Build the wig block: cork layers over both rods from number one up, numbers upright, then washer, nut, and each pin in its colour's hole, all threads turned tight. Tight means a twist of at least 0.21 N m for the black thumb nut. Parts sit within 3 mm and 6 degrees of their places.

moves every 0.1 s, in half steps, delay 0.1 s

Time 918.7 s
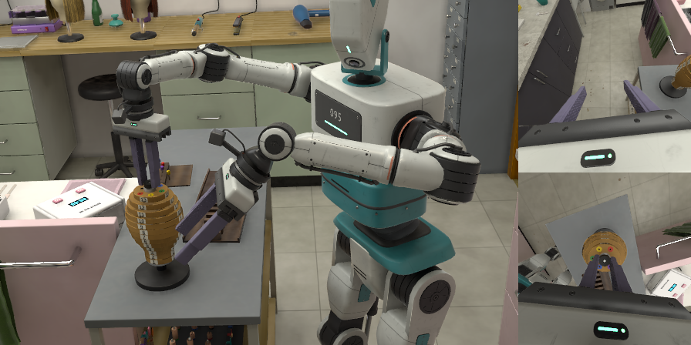C526 R422679609500600500415500553027e458627674 L453664518430571492489501599091e573631513

R500502500500598500500
R500502500500596500500
R498502499500586500500
R498502499500570500500e502494497
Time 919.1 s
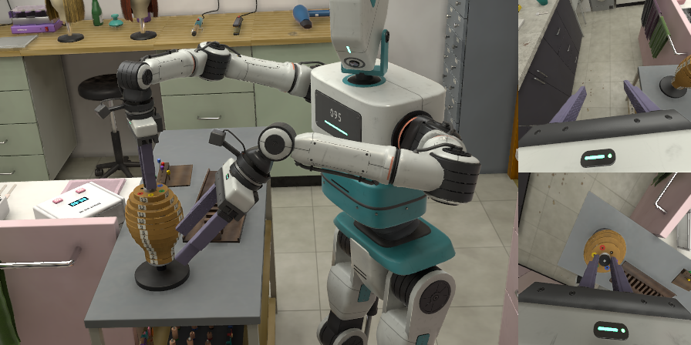C526 R423679609500600500473500596027e458626674 L453665518430571492489501599091e573632513

R500502500500540500500
R500502500500514500500
R500502500500504500492
hold
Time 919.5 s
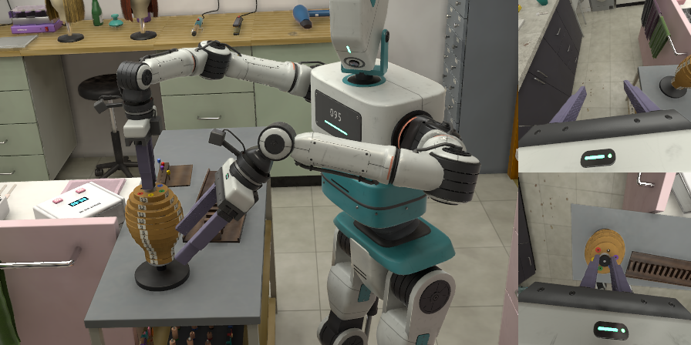C526 R422679609500600500506500600025e459625674 L453664518430571492489501599091e573631513

hold
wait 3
R500502500500514500500
R500502500500530500500
R500502500500536500500
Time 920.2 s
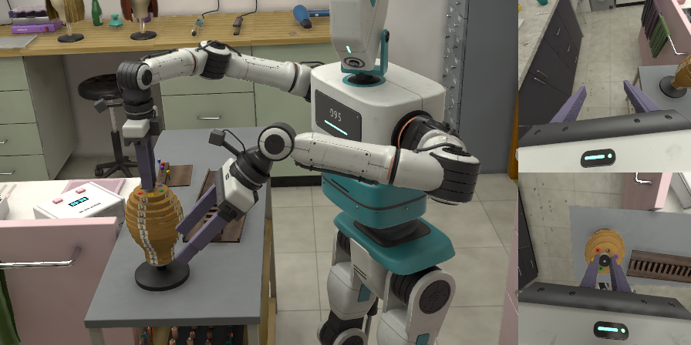C526 R422679609500600500513500599025e459625674 L453664518430571492489501599091e573631513

R500502500500534500500
R500502500500522500500
hold
hold
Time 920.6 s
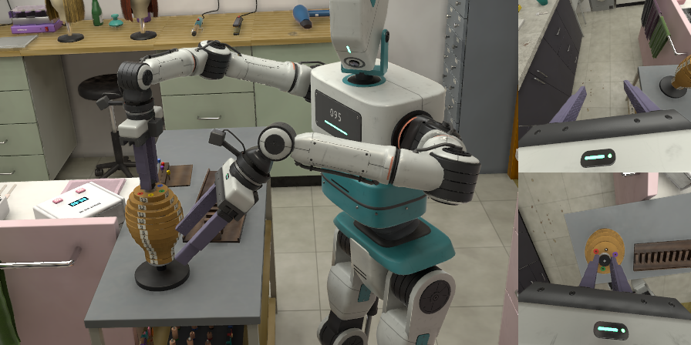C526 R423679609499600500531500595026e459625674 L453664518430571492489501599091e573631513

R497502501498516499500
R497502501500532500500
R499502502500536500500e503492499
R500502500500532500500
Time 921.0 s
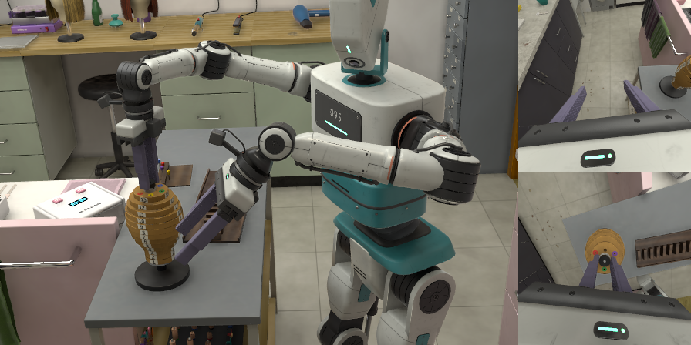C526 R422679609500600500545500590027e459625674 L453664518430571492489501599091e573631513

R500500500500520500500
R500500500500508500500
hold
hold
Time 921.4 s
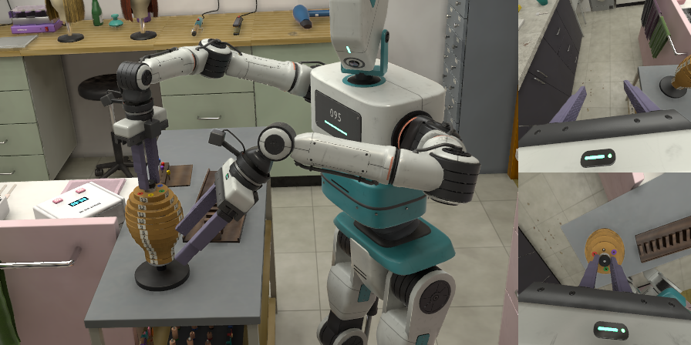C526 R422679609500600500555500584027e459624674 L453664518430571492489501599091e573632513

R500500500500502500510
hold
hold
R500500500500500500500
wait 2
R500490500
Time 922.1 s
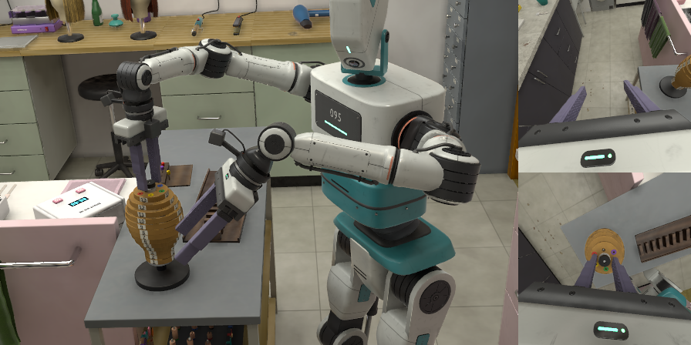C526 R422679609500600500555500583037e459624674 L453664518430571492489501599091e573632513

R500476500
R500456504
R498440511500502500500
R497452528500508500483
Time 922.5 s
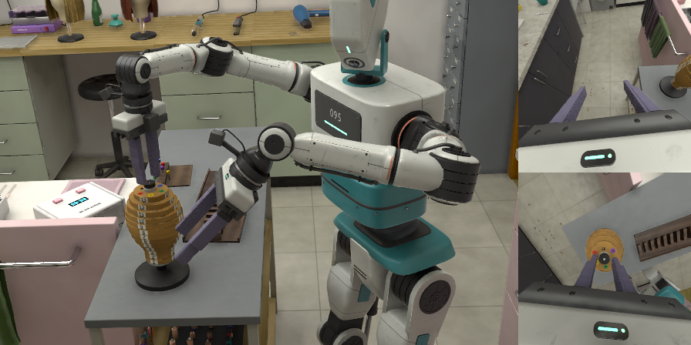C526 R422674609500600500555500583037e460622673 L453665518430571492489501599091e573632513

R490488555500512500500
R485522578500518500500e482498583
R483538588500520500500
R484542591501520498500
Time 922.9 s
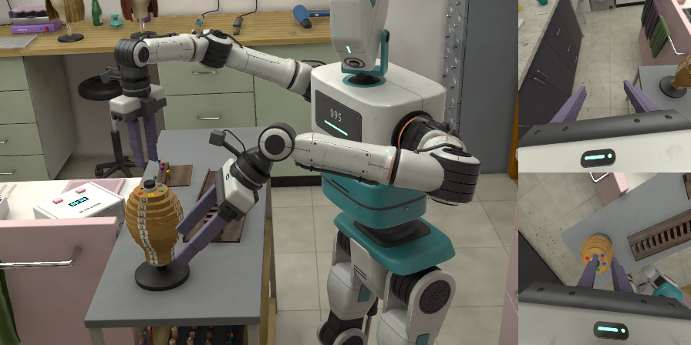C526 R420670620499600500563501578020e459619683 L453665518430571492489501599091e573632513

R486544592501522498500
R484546591501522498500
R484546591500522500500e505518580
R484544591500522500500e510518579
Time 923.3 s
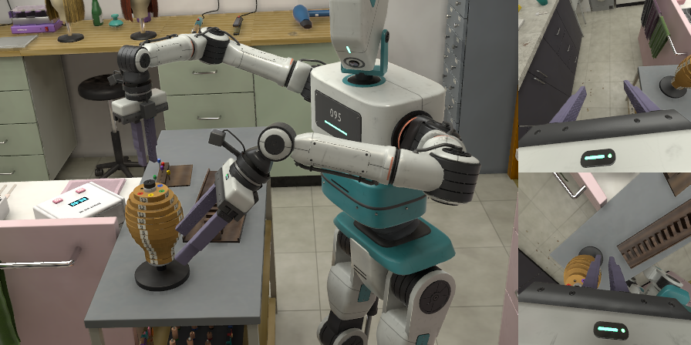C526 R416680641500600500575500566020e456624703 L453665518430571492489500599091e573632513

R486542592501520498500e512522573
R486544592501520498500e513524567
R484544591500522500500
R484544591500522500500
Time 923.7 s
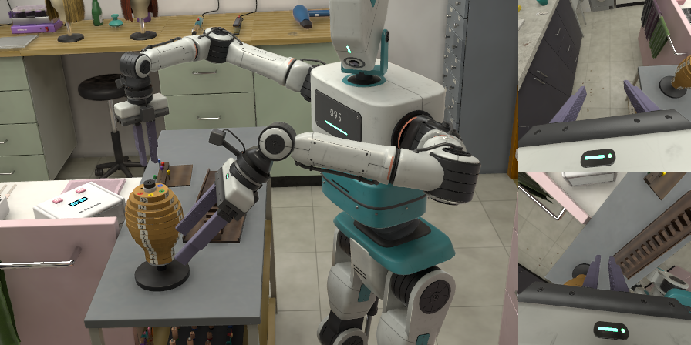C526 R413690661500600500585500553020e459629720 L453664518430571492489501599091e573631513

R484544591500520500500
R484544591502520501500
R484544591503522499500
R484544591501522498500e524518541
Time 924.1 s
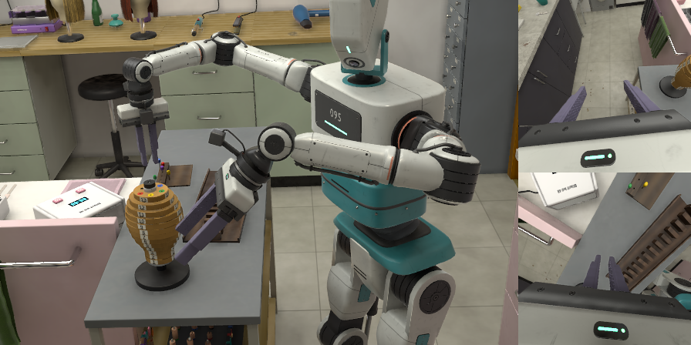C526 R409700682500600500592500539020e463636734 L453664518430571492489501599091e573632513

R484544591500520500500
R484542591500520500500
R486544592502522501500
R484544591502522501500
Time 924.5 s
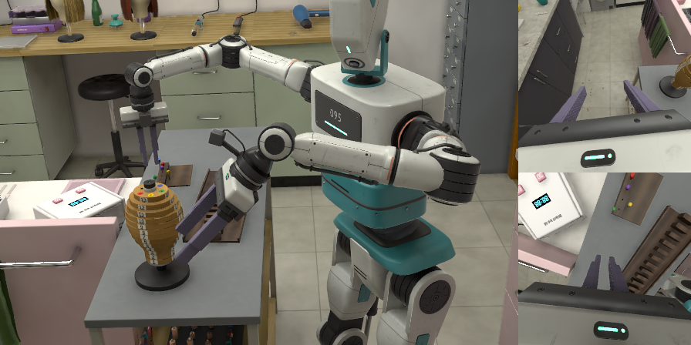C526 R405710702501600500597499523020e468641742 L453664518430571492489501599091e573632513

R484544591500522500500
R484542584500520500500
R486542576502516501500
R490542558502512501500
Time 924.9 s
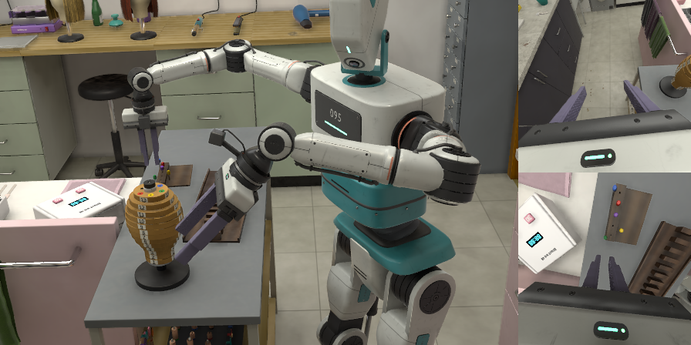C526 R401719722501600499600499506020e472646747 L453664518430571492489501599091e573632513

R495540532502508501500e500504500
R497532512
R499520502
R500512500
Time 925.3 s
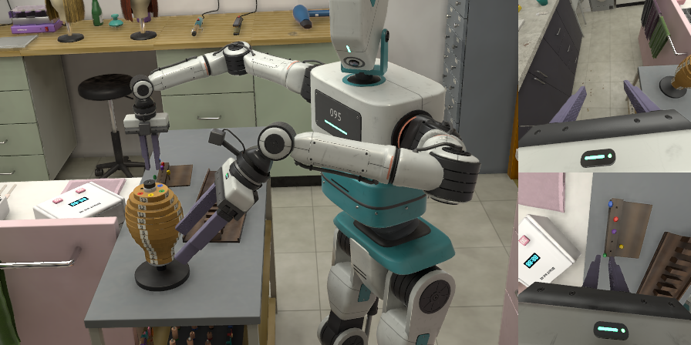C526 R400728731500600500600500500020e472647747 L453664518430571492489501599091e573631513

hold
hold
hold
R500502500
R500508500
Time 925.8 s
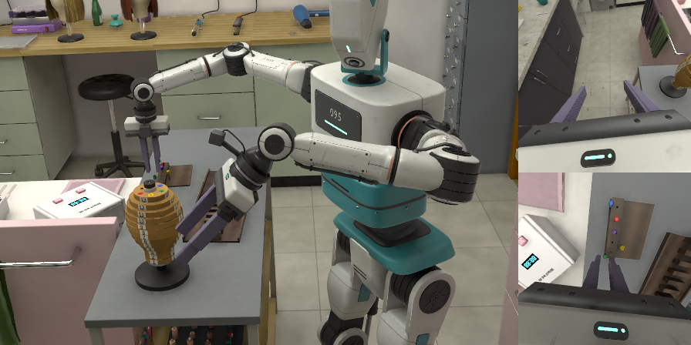C526 R400729731500600500600500500020e471648747 L453665518430571492489501599091e573631513

R500514500
R499516497
R499518497
R500518500
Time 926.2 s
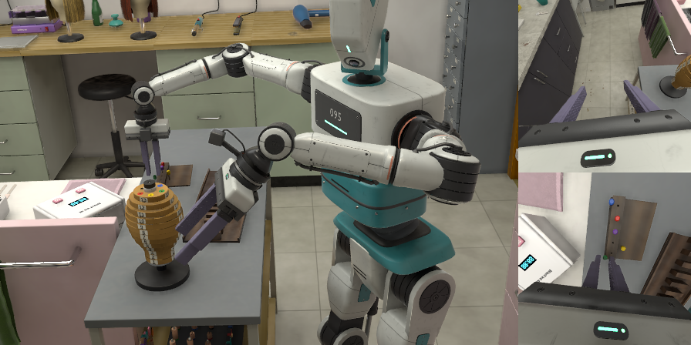C526 R400732730500600500600500500020e471648747 L453664518430571492489501599091e573631513

R500514500
R500508500
hold
hold
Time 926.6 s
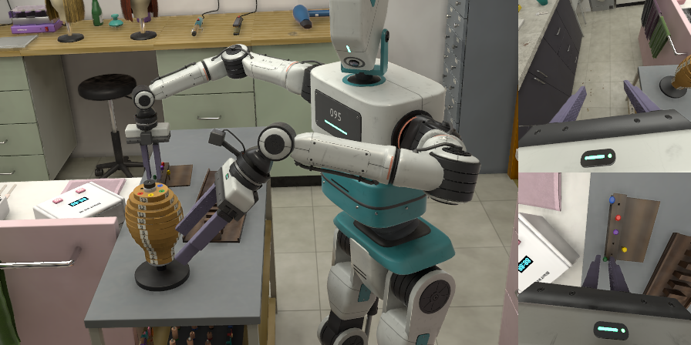C526 R400735730500600500600500500020e471649747 L453664518430571492489501599091e573631513

R500500500500500500480
hold
R500502500
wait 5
R500496500
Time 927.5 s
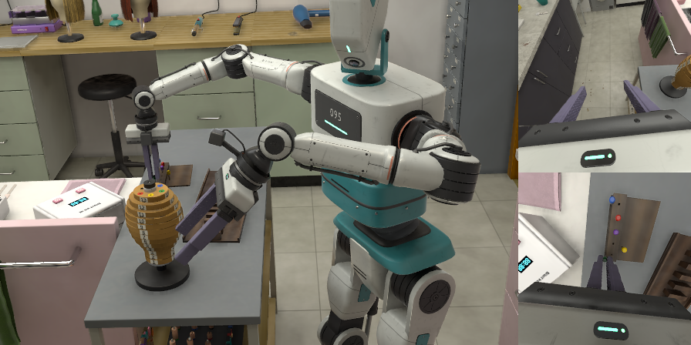C526 R400735730500600500600500500010e471649747 L453664518430571492489501599091e573631513

R500490500
R500476500
R500462500
R501442498
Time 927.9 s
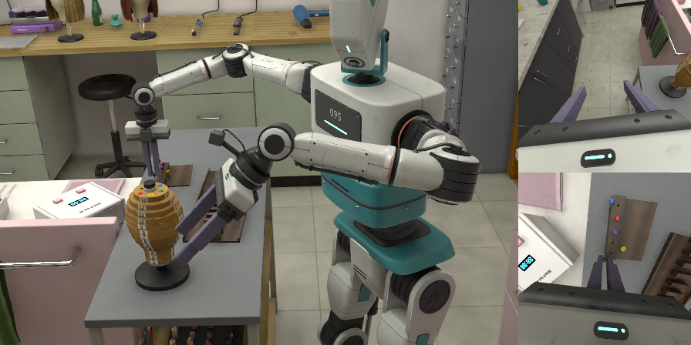C526 R400732730500600500600500500010e471649747 L453665518430571492489501599091e573631513

R502424492500496500500
R505412477498486499500
R509410463499476497500e499474494
R510410452501470498500e496470491
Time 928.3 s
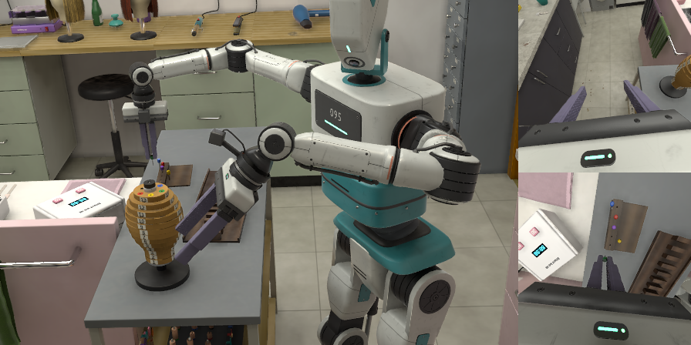C526 R400714727500600499600500507010e473646749 L453664518430571492489501599091e573631513

R512408446500466500500e493472489
R513408445500464500500e493466484
R514410443501466498500e489464477
R516414439501466498500
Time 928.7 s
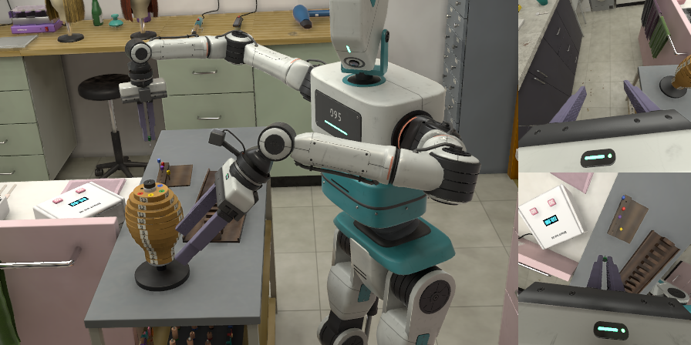C526 R403694715499600500594501533010e472639746 L453665518430571492489501599091e573631513

R515422437498464499500
R516430432498464499500
R516438428500466500500
R519448420500466500500
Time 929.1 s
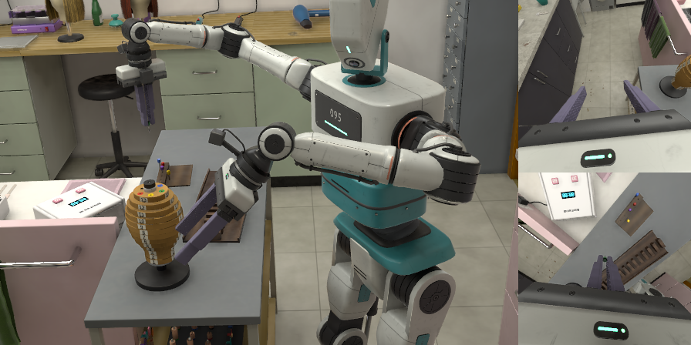C526 R407676701500600500582500558010e469632740 L453664518430571492489501599091e573632513

R519456415500464500500e484466457
R519464411501464498500
R522472408498466499500
R523482401498466499500
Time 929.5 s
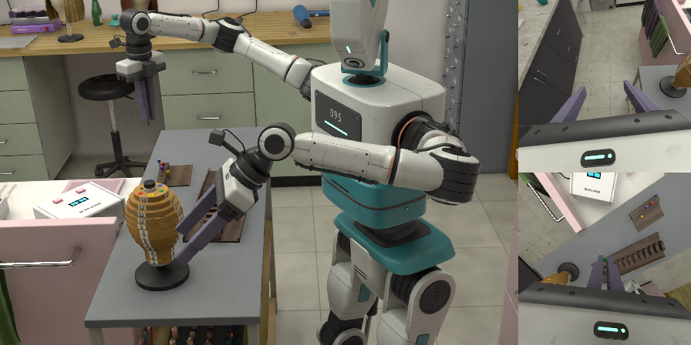C526 R412667681500600501563499578010e465625730 L453664518430571492489501599091e572632513

R522488399498464499500
R524492395500464500500e484478438
R525494394499466502500e488478436
R524492395497466501500e488484432
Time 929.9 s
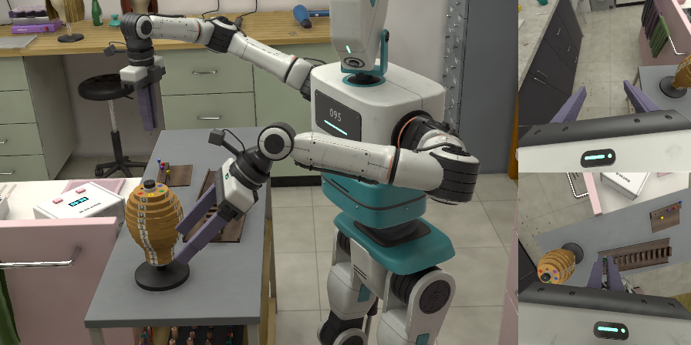C526 R418664659500600501539499592010e461621717 L453664518430571492489501599091e573631513

R524492395498466499500e489488423
R524494395500464500500e492488418
R524494395500464500500e497492414
R524492395497466501500e502492409
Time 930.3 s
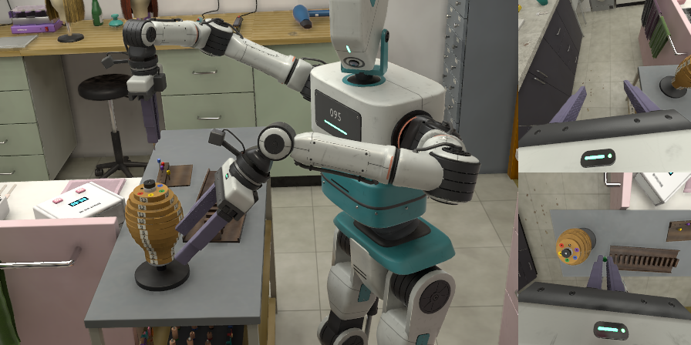C526 R423663638500600501516499599010e459617700 L453664518430571492489501599091e573631513

R524494395497466501500e509496409
R522500403499468502500e512500411
R519512415500472500500
R512534442500480500500
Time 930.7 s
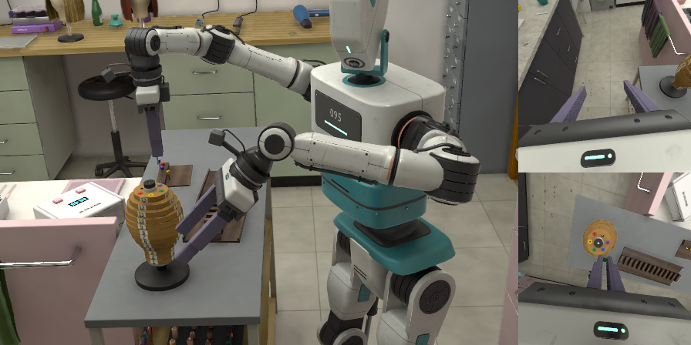C526 R429662613500600501488500599010e461616679 L453664518430571492489501599091e573631513

R506550471499490502500
R501548491
R500534500
R500518500
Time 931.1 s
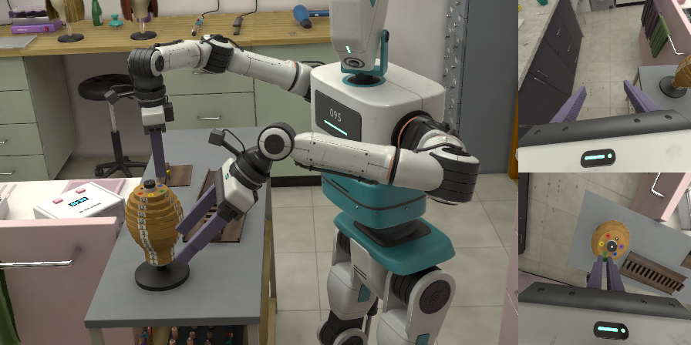C526 R430672607500600500481500598010e460621673 L453664518430571492489501599091e573631513

R500506500
hold
hold
hold
hold
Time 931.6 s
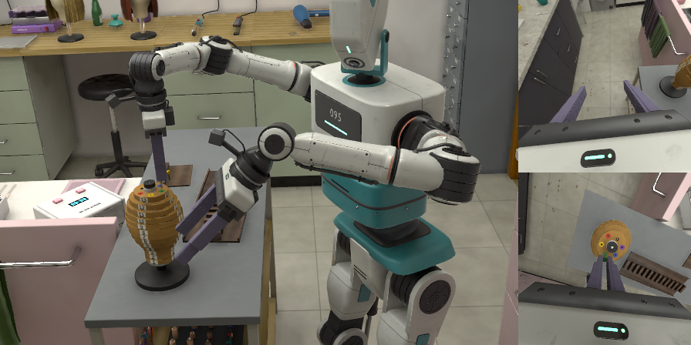C526 R431674607500600500481500598010e460622674 L453665518430571492489501599091e573632513

R499502502
R499506502
R500510500
R500512500
R500514500
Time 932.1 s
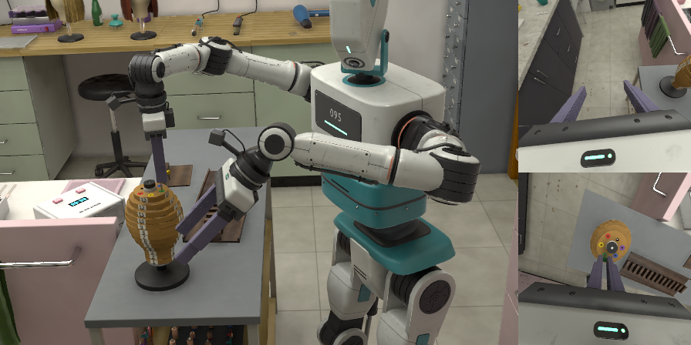C526 R430675607500600500481500598010e459623675 L453665518430571492489501599091e573632513

R500518500
R500520500
R499520502501500498500e499502502
R499518502
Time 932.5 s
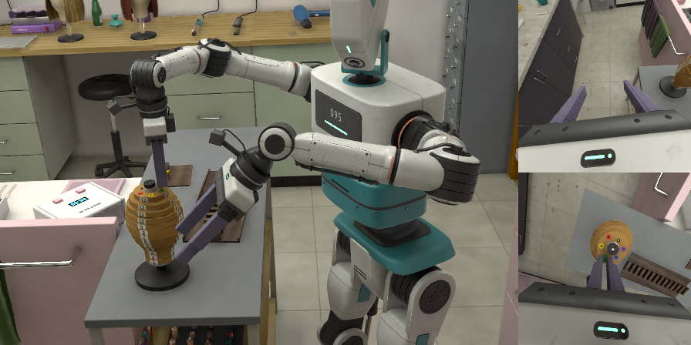C526 R430678607500600500481500598010e458624675 L453664518430571492489501599091e573631513

R499514502
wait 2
R500506500501500498510
R500500500501500498506
hold
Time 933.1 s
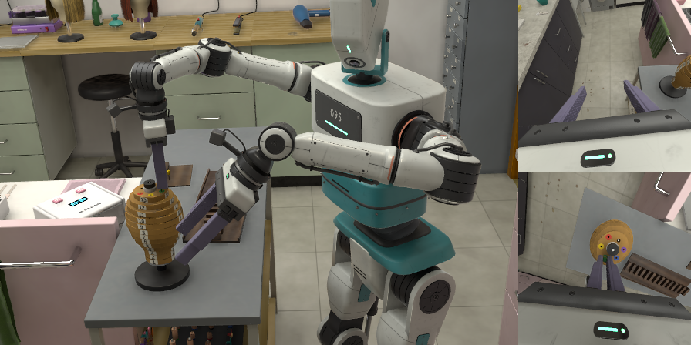C526 R430679607500600500481500598010e458624675 L453664518430571492489501599091e573632513

R500496500
R500480500
R499462502
R499446509
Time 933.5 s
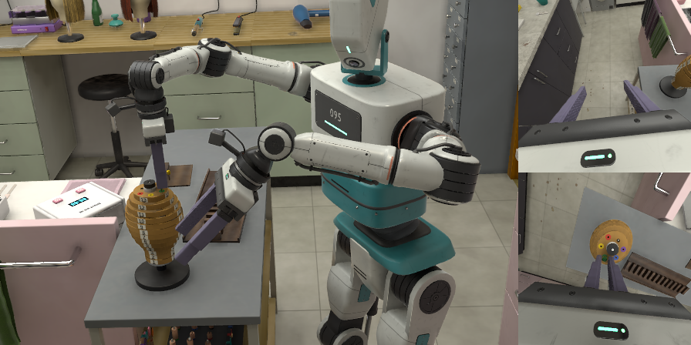C526 R430677607501600500481500598016e459623675 L453664518430571492489501599091e573632513

R496440521500504500504
R491468549500512500500
R486506576500518500500e487496579
R481528592500522500500e485504597
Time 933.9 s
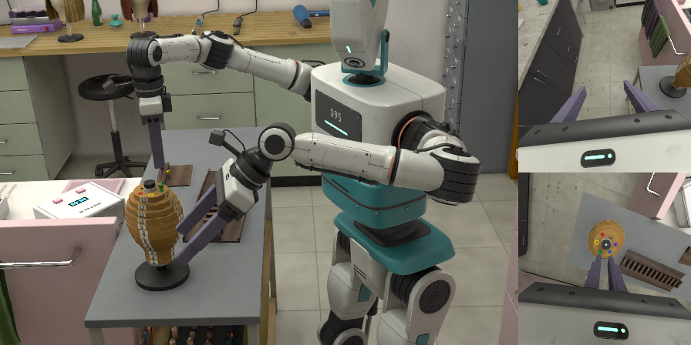C526 R430667610500600500483500599016e460619678 L453664518430571492489501599091e573631513

R481534596500522500500e489514599
R481538599500522500500e492520594
R483538597501524498500e500522592
R481538599501524498500e504522585
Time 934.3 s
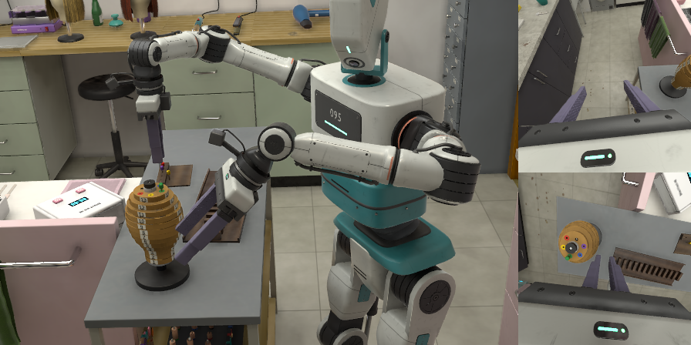C526 R425674633500600499502501600020e457622700 L453665518430571492489500599091e573632513

R481538599500522500500e510524583
R481538599500522500500e515526579
R481536599503522499500
R481536596501522498500
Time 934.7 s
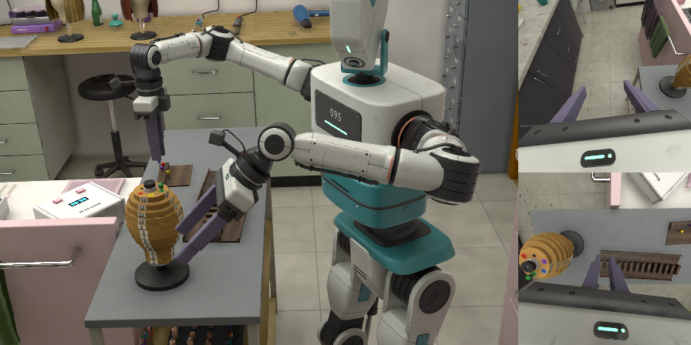C526 R420683656500600499520501598020e459627720 L453665518430571492489501599091e573631513

R481538596500522500500
R481538599502524501500
R483538597502524501500
R481538596500522500500e529520548
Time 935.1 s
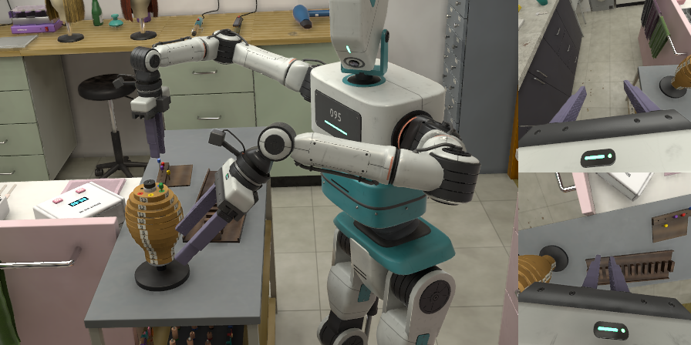C526 R416691678500600500537500593020e464635735 L453664518430571492489501599091e573631513

R480538598501522498500
R481536599500522500500
R481538599502522501500
R481538599502522501500
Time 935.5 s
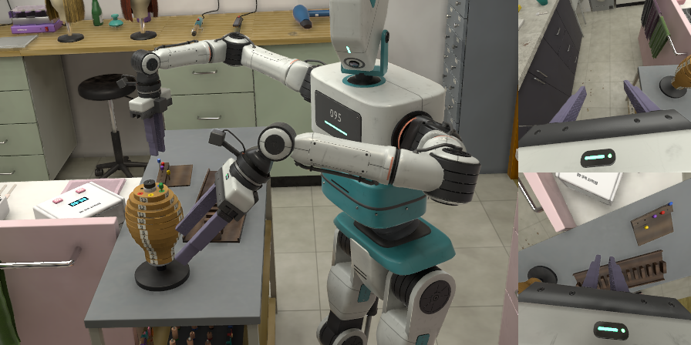C526 R411700699500600499552501585020e471640745 L453664518430571492489501599091e573632513

R481536596502522501500
R483536597500524500500
R483538597500524500500
R481538599502522501500
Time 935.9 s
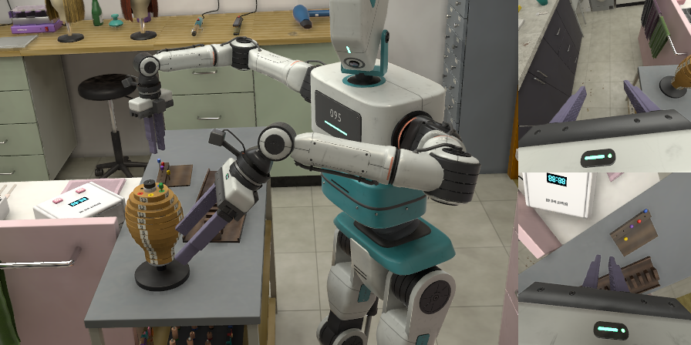C526 R407708721500600499567501574020e476645751 L453664518430571492489501599091e573632513

R480536598502522501500
R480538598502522501500e497500498
R481538596502522501500
R482536587502520501500
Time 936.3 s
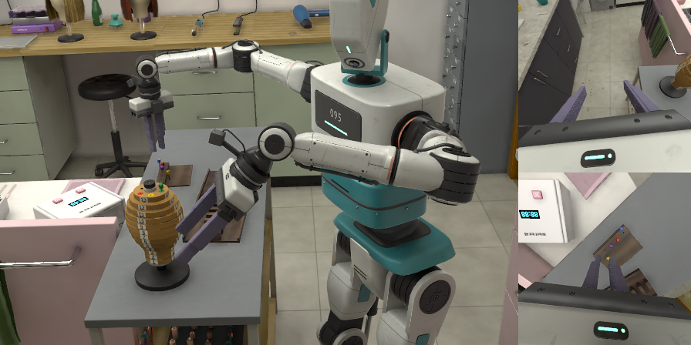C526 R403715741500600499577500563020e477647753 L453664518430571492489501599091e573631513

R484538575502518501500
R489538549502512501500
R493536526502506501500
R496526510
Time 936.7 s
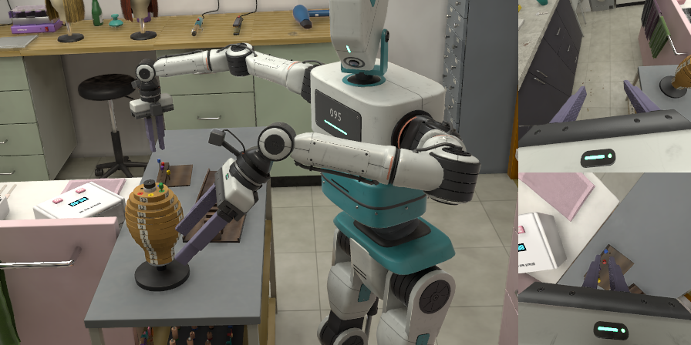C526 R399725760500600499586500551020e473649749 L453665518430571492489501599091e573631513

R499518502
hold
hold
hold
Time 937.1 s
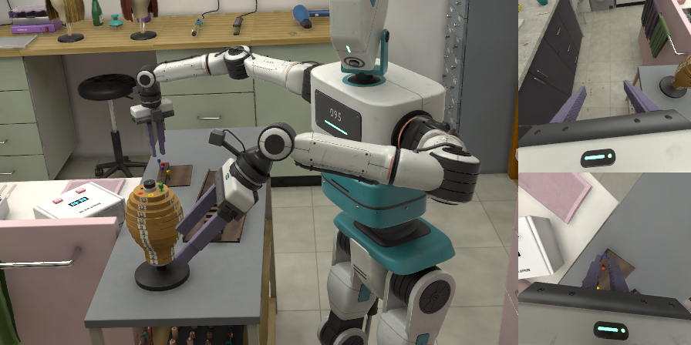C526 R399730761500600500587500550020e472651748 L453664518430571492489501599091e573631513

hold
R500504500
R500508500
R500512500
R500516500
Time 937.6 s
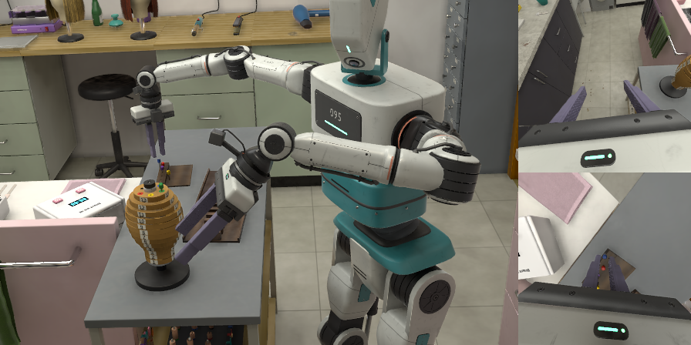C526 R399730761500600500587500550020e472651748 L453664518430571492489501599091e573631513

R500520500
R500520500
R500514500
R498506499
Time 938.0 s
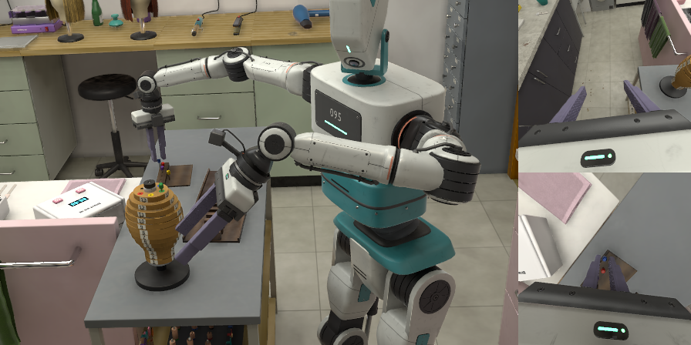C526 R399734761500600500587500550020e471652748 L453664518430571492489501599091e573631513

hold
hold
R500502500500502500480
hold
